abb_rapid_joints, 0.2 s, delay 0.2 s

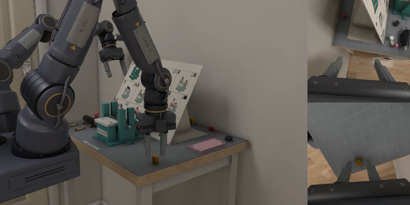R joints 2 19 -24 126 -21 30 -75, 326 -334 37, 0 0 -100, 93 -38 0, 36. L joints 14 56 19 35 -11 90 -95, 645 254 174, -1 -42 -91, -100 2 0, 79. Torso joints 502. Base. Camera -352 -1029 422, 67 70 -23, 72 -69 1
T_ROB_R: MoveAbsJ [2.4,19.1,-24.3,125.9,-21.0,29.6,-75.0], vmax, fine, tool0;
T_ROB_R: g_MoveTo 36.4;
T_ROB_L: MoveAbsJ [14.3,56.4,18.8,35.2,-10.5,90.5,-94.6], vmax, fine, tool0;
T_ROB_L: g_MoveTo 79.3;
Set_torso [502.3];
Set_base [0.0,0.0,0.0];

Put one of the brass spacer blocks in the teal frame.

T_ROB_R: MoveAbsJ [3.0,20.3,-24.0,125.8,-21.1,28.6,-75.9], vmax, fine, tool0;
T_ROB_L: MoveAbsJ [14.3,56.4,18.8,35.3,-10.5,90.5,-94.6], vmax, fine, tool0;
Set_base [0.1,-0.1,0.0];
